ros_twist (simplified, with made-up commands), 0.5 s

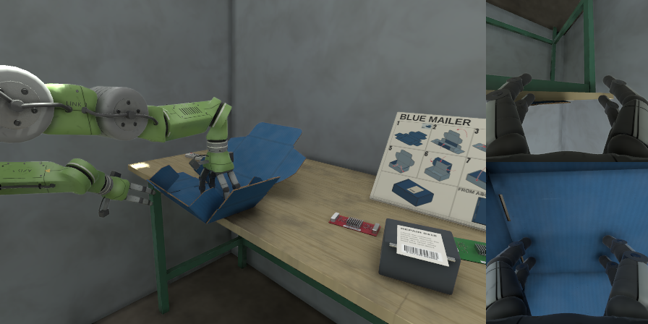R 634 -37 817, 3 0 -100, 0 100 0, 110, tips 18 -63 147, 18 63 147, -18 63 147, -18 -63 147. L 471 234 776, 70 46 -55, -54 84 0, 110, tips 18 63 146, 18 -63 146, -18 -63 146, -18 63 146. Base. Camera 169 -699 1165, 62 74 -28, 77 -64 1

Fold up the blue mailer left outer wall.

right_twist: {linear: {x: 0.000, y: 0.000, z: 0.000}, angular: {x: 0.00, y: 0.00, z: 0.00}}
right_gripper: {position: 0.109}
right_thumb: {thumb_x: 0.000, thumb_y: 0.000, thumb_z: 0.000}
right_index: {index_x: 0.000, index_y: 0.000, index_z: 0.000}
right_middle: {middle_x: 0.000, middle_y: 0.000, middle_z: 0.000}
right_ring: {ring_x: 0.000, ring_y: 0.000, ring_z: 0.000}
left_twist: {linear: {x: 0.044, y: -0.001, z: 0.050}, angular: {x: -0.01, y: 0.00, z: -0.10}}
left_gripper: {position: 0.110}
left_thumb: {thumb_x: 0.000, thumb_y: 0.000, thumb_z: 0.000}
left_index: {index_x: 0.000, index_y: 0.000, index_z: 0.000}
left_middle: {middle_x: 0.000, middle_y: 0.000, middle_z: 0.000}
left_ring: {ring_x: 0.000, ring_y: 0.000, ring_z: 0.000}
cmd_vel: {linear: {x: 0.000, y: 0.000}, angular: {z: 0.000}}
